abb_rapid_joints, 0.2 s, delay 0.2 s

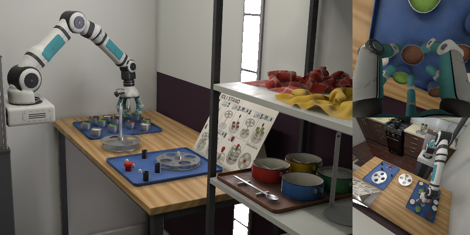R joints -18 41 90 -7 50 -40, 629 160 84, 2 -9 -100, 47 88 -7, 66, tips 0 -41 147, 40 -13 146, 24 33 146, -24 33 147, -40 -13 146. Torso joints 724. Base. Camera -348 -2232 707, 45 86 -24, 89 -46 2
MoveAbsJ [-17.9,41.0,90.1,-6.9,49.8,-39.5], vmax, fine, tool0;
g_MoveTo 66.2;
Set_thumb [0.0,-41.2,146.7];
Set_index [39.8,-13.0,146.3];
Set_middle [24.1,33.2,146.3];
Set_ring [-24.3,33.2,146.6];
Set_little [-39.6,-12.7,146.5];
Set_torso [724.4];
Set_base [0.0,0.0,0.0];

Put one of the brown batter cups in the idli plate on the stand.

MoveAbsJ [-17.8,44.9,89.6,-7.2,46.4,-39.0], vmax, fine, tool0;
g_MoveTo 61.8;
Set_thumb [0.0,-37.7,146.7];
Set_index [37.3,-12.5,146.3];
Set_middle [22.1,31.2,146.3];
Set_ring [-22.3,30.7,146.6];
Set_little [-36.6,-12.2,146.5];
Set_base [-0.1,-0.2,0.0];
